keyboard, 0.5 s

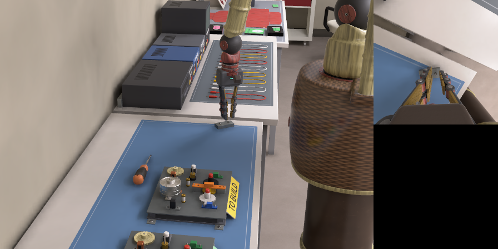R 161 797 1907, 0 100 0, 95 0 32, 20. Base. Camera 847, 0 41 91, 100 0 0

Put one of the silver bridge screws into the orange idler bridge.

> f1 s2
